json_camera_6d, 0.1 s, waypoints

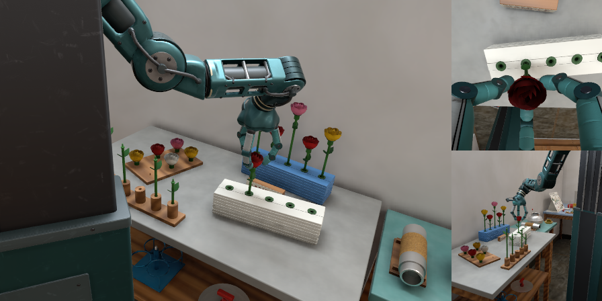R 70 22 854, -7 88 47, 55 42 -72, 37, tips 0 -27 152, 24 14 152, -22 12 151. Base. Camera 583, 8 -88 -46
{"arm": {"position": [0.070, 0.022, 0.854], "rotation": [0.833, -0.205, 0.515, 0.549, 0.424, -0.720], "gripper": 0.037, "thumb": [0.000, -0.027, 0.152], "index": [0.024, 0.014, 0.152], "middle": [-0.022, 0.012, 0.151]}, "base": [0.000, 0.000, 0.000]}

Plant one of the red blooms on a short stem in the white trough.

{"arm": {"position": [0.069, 0.030, 0.858], "rotation": [0.831, -0.198, 0.520, 0.550, 0.431, -0.715], "gripper": 0.021, "thumb": [0.000, -0.017, 0.148], "index": [0.010, 0.006, 0.146], "middle": [-0.011, 0.005, 0.146]}, "base": [0.000, 0.000, 0.000]}
